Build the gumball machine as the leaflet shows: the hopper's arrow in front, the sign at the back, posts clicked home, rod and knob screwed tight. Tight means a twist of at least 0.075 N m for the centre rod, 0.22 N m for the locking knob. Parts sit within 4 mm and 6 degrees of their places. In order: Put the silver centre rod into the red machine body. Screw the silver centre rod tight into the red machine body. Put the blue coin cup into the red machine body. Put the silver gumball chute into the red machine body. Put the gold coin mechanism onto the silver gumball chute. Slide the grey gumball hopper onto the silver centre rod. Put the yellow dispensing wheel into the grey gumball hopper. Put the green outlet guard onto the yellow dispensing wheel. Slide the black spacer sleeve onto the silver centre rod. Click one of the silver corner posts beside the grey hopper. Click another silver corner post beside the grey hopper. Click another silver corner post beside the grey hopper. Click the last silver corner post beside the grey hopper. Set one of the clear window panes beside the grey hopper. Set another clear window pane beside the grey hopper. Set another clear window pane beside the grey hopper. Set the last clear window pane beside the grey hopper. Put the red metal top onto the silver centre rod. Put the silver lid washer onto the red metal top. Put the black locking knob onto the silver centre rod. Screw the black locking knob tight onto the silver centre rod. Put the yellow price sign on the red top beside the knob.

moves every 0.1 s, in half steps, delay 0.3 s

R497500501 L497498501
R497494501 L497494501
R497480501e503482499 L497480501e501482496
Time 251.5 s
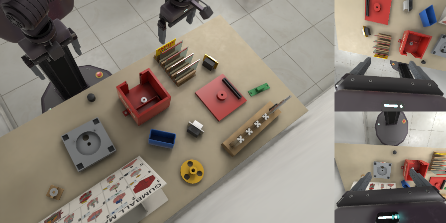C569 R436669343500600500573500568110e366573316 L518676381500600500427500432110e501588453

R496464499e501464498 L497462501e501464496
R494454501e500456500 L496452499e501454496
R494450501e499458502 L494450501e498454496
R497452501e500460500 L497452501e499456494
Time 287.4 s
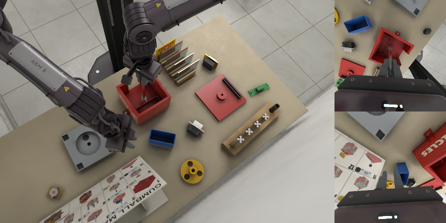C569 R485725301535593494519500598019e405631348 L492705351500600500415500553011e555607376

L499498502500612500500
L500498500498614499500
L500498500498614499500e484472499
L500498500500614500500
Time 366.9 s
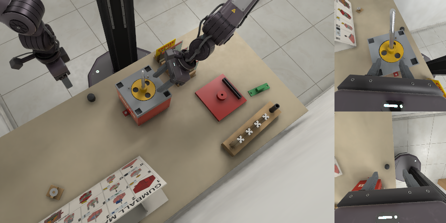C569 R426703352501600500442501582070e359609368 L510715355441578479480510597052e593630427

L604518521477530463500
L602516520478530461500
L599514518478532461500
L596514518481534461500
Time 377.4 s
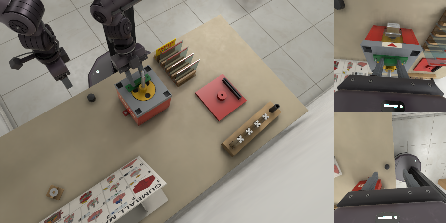C569 R426704352501600500442501582070e359609368 L488718357527588462582500558035e516602371

hold
hold
hold
hold
hold
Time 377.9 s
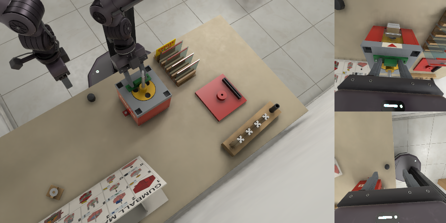C569 R426704352501600500442501582070e359609368 L488719357527588462582500558046e516602371

hold
hold
L503500502
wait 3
L501486503
L502468501500500500490
L506448494
L513432487
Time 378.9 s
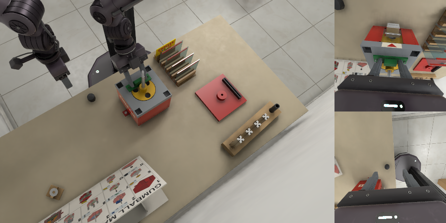C569 R426704351501600500442501582070e359609368 L488717357527588462582500558046e516601371

L529430467
L545436443
L556454427
L560474420e556488521
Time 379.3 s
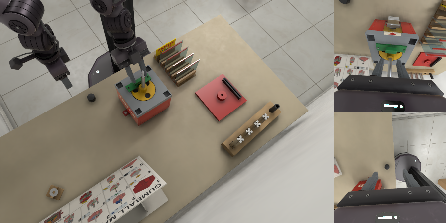C569 R426704352501600500442501582070e359609368 L491704353527588462582500558036e525592376

L564488418e546498514
L566494419e553518507
L570498424e564536502
L578500430e567544504
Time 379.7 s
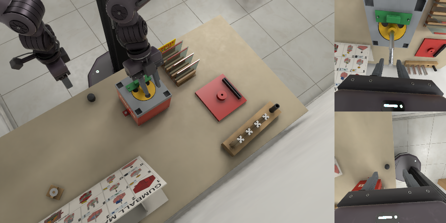C569 R426704351501600500442501582070e359609368 L504697335527589462582500558036e539589381

L585498437e569548508
L589498446e566546513
L594498457e563542521
L598498464e559534527
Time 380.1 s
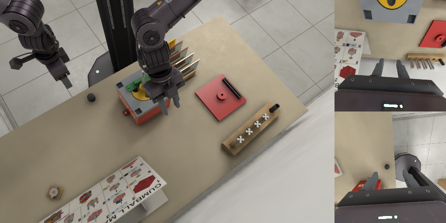C569 R426704351501600500442501582070e359609368 L521697319527589462582500558036e554597383

L600498473501496503500e555536529
L603498479501492506500e549532531
L604500488502486511500e540522529
L603500494504482515500e533518527
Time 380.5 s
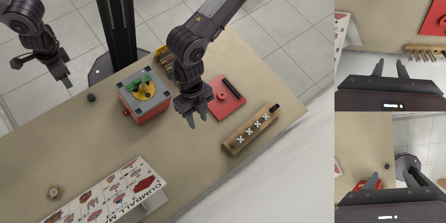C569 R426704352501600500442501582070e359609368 L543697310526589463581500559036e567605389

L602500503506480516500e531528523
L600500512506476516500e528528523
L601500522508474517500
L597500531509474516500
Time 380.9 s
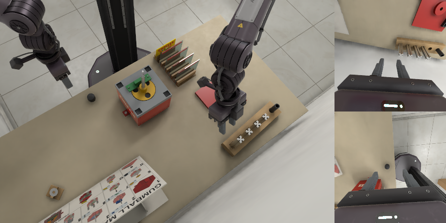C569 R426703352501600500442501582070e359609368 L566698308521593469572506569036e576610396

L595498542509472516500
L592498549511472517500
L585498559512472515500
L581500566513472513500
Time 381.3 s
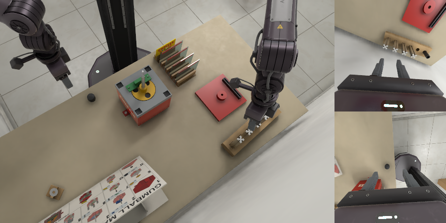C569 R426704352500600500442501582070e359609368 L588698315514597479555509583036e581614402

L580506568511472512500
L577516568512474511500
L571534567511476509500
L562550558510480507500
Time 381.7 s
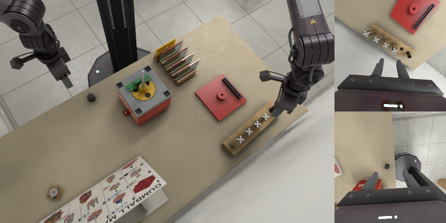C569 R426703352500600500442501582070e359609368 L607699328506599490535507593036e584616406

L546570543508484506500
L525580524505488503500
L510568514
L498544506
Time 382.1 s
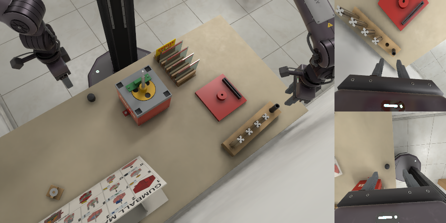C569 R427703352500600500442501582070e359609368 L622710341500600498520502598036e584623404

L497520505500500500500
hold
hold
hold
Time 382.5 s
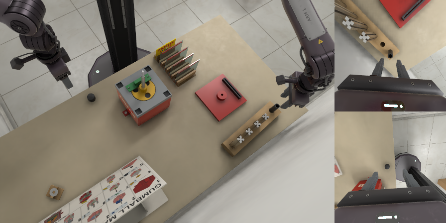C569 R427703352500600500442500582070e359609368 L623722342499600500517500599036e583629401

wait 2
L494496501
L492494502
hold
L495496504
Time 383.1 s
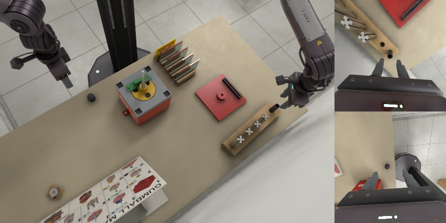C569 R427703352500600500442500582070e359609368 L623722342500600500517500599036e582629401

hold
hold
L498518503
L498538503e488518482
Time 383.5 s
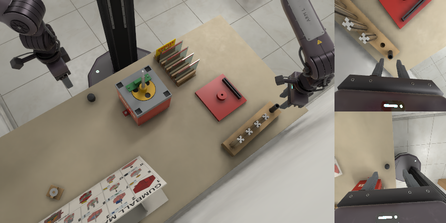C569 R427703352500600500442500582070e359609368 L623721342500600500517500598036e583628402

L498556503500502500500
L496560502
L496552502
L498534503
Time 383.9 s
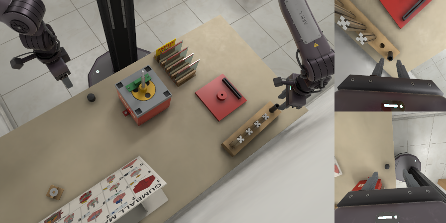C569 R427704352500600500442500582070e359609368 L623727342500600500518500598036e581632399

L497514505
hold
hold
L496496502501500498464
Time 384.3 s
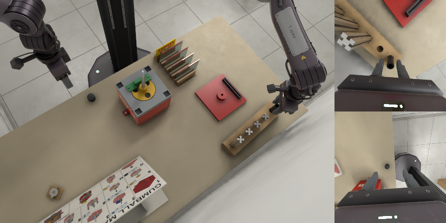C569 R427703352500600500442500582070e359609368 L623738342499600500518500598036e579638397

L496498502
hold
hold
hold
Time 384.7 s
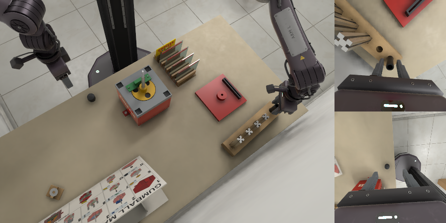C569 R427703352500600500442501582070e359609368 L623738342500600500518500598036e579638397

hold
L498496503
hold
hold
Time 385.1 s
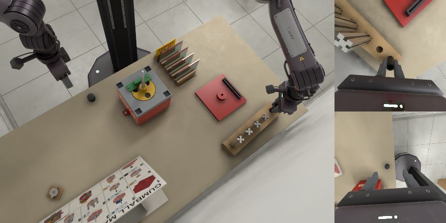C569 R427703352500600500442500582070e359609368 L623738342500600500518500598019e579638397

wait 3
L497498505
hold
hold
L498482503
L495466504
L489452502
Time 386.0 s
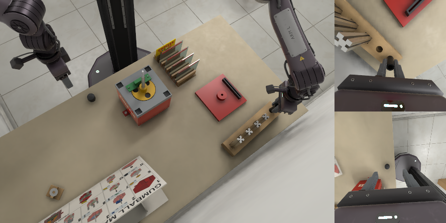C569 R427703352500600500442500582070e359609368 L623738342500600500518500598019e579638397

L477444499
L449442490
L420446483
L405450480500502500500
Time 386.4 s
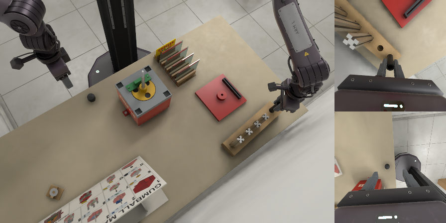C569 R427703352500600500442500582070e359609368 L622731342500600500518500598019e582631401

L401454479
L401456482
L402456485e494476494
L401454489499502502500
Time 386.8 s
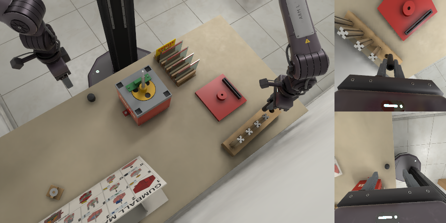C569 R426703352500600500442500582070e359609368 L605719338500600500519500598019e585624406

L402454495e491474489
L402454499502502501500e485468483
L401454501502504501500e482464481
L401456504e479458481
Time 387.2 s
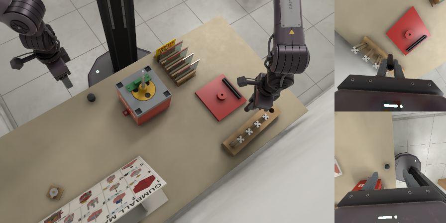C569 R426704352500600500442500582070e359609368 L583710334500600499520501598019e584619406

L402456507500502500500e474456478
L402454509500502500500e472460477
L401454511e468458476
L403454512502502501500e465456477
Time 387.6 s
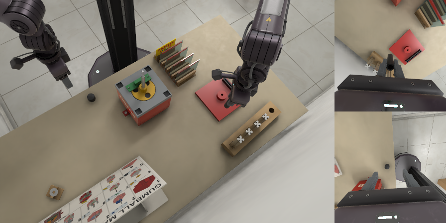C569 R426704352500600500442500582070e359609368 L561700334500600500522500598019e580610402

L403456515e462454477
L403456519500502500500e461460479
L405456523499502502500e459458482
L407454527499502502500e457456486
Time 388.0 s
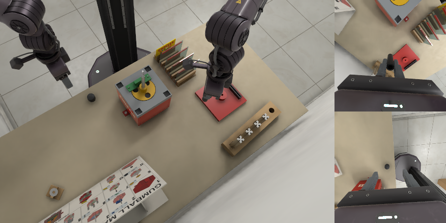C569 R426703352500600500442500582070e359609368 L540690336500600500523500597019e573600398

L407454532e455462484
L406458536502502501500e452458489
L410458538e451460491
L412462538500502500500e456472487
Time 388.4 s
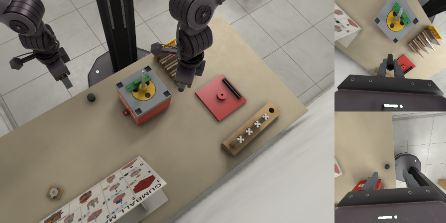C569 R426704352500600500442501582070e359609368 L518680341500600499524501597019e565590395

L420472538e461484483
L443494527e472496484
L471512514
L491512506
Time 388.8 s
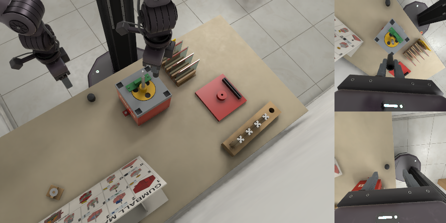C569 R426703352501600500442501582070e359609368 L498672348501600500526500597019e555583393

hold
hold
hold
hold
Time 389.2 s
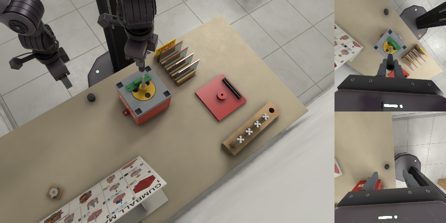C569 R426704351501600500442500582070e359609368 L492673351500600500526500597019e553584391

hold
L503500502
L506502502
L506500502
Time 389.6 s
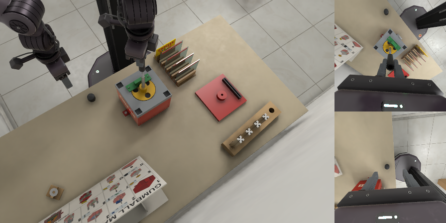C569 R426704352501600500442501582070e359609368 L492673351500600500526500597019e553584391

hold
hold
L501502503
L501510503
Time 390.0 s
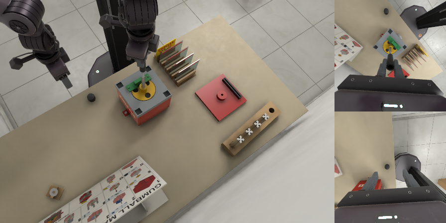C569 R426704352501600500442501582070e359609368 L493673351500600500526500597019e553584391

L501520503
L501532503
L501540503
L503536502
L503526502
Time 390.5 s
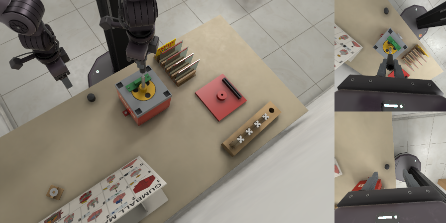C569 R426704352501600500442501582070e359609368 L492677351500600500526500597019e553586390

L501520503
L501514503
L501508503
hold
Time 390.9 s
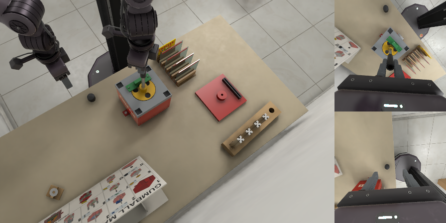C569 R426704351501600500442501582070e359609368 L493684351500600500526500597019e553590387

hold
hold
L502510504
L502526504
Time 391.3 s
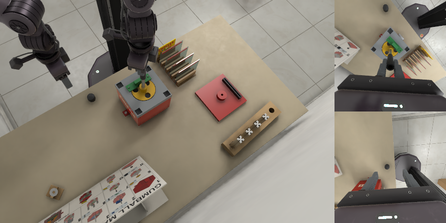C569 R426704352501600500442501582070e359609368 L492686351500600500526500597019e553590387

L501544503e494516484
L502554501
L502554501
L501550503
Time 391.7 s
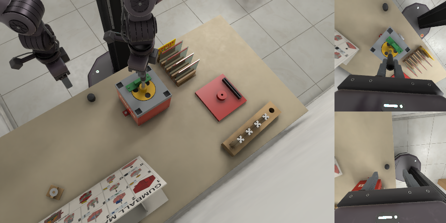C569 R426703352501600500442501582070e359609368 L492692351500600500526500597019e552592385

L501536503
L502520504
L502508504
hold
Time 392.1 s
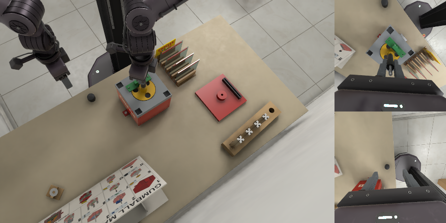C569 R426704351501600500442501582070e359609368 L492702351500600500526500597019e551598381

hold
L501500503500500500511
hold
hold
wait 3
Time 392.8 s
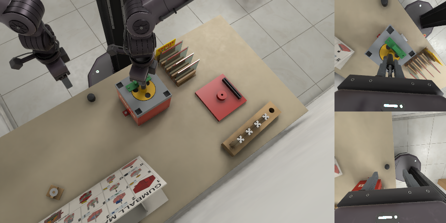C569 R426704352501600500442501582070e359609368 L492704351500600500526500597019e551599380

hold
hold
L502484501
L502470501
L501456503
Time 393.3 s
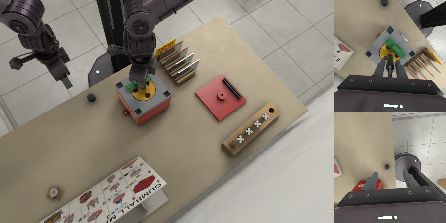C569 R426704352501600500442501582070e359609368 L492704351500600500526500597030e551599380

L502446504500500500504e502470518
L503430502e503462524
L511424498e508464527
L541444482500492500500e522480529
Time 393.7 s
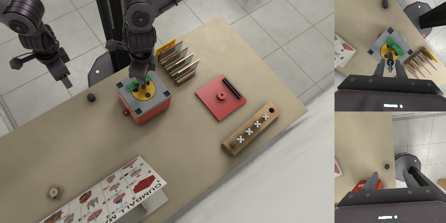C569 R426704352501600500442501582070e359609368 L492695351500600500526500597030e552594384

L571470466500484500500e533496527
L587496457502478501500e536508519
L590512455500474500500e531516511
L589522456500472500500e527522506
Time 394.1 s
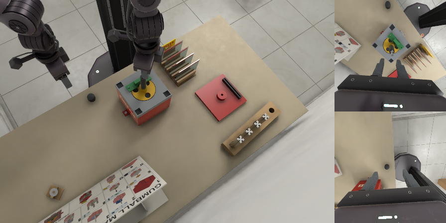C569 R426704352501600500442501582070e359609368 L501682347500600500520500598034e557589390

L588526458500470500500e522524503
L587526457498468499500e517524499
L587526457498468499500e513524494
L587526457500468500500e508524491
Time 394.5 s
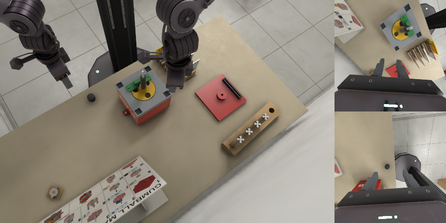C569 R426704351500600500442500582070e359609368 L521687336499600500498500600034e564593393

L587526457500468500500
L587528457498466499500
L585526456498466499500
L584526457498468499500e497542476
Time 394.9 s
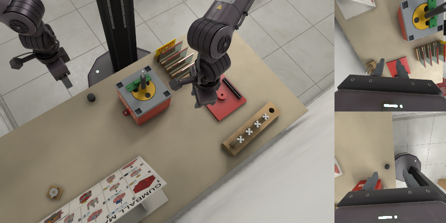C569 R426704352501600500442501582070e359609368 L540693326499600501474499596034e567598392

L585526458498470499500e489546469
L585528458500472500500
L584528457500476500500
L578532458498480499500
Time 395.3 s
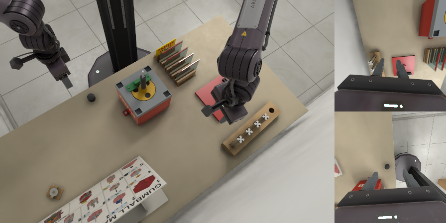C569 R426704352500600500442501582070e359609368 L560699316500600500450500587034e567607388

L569534464498484499500
L543534478
L516532491498498499500
L503518502
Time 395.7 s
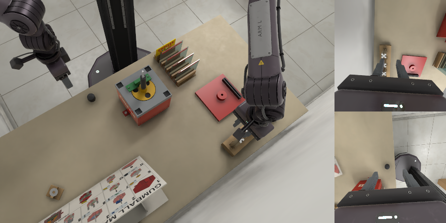C569 R426704352500600500442501582070e359609368 L577707307499600501437499578034e559618379

hold
L498498506
hold
hold
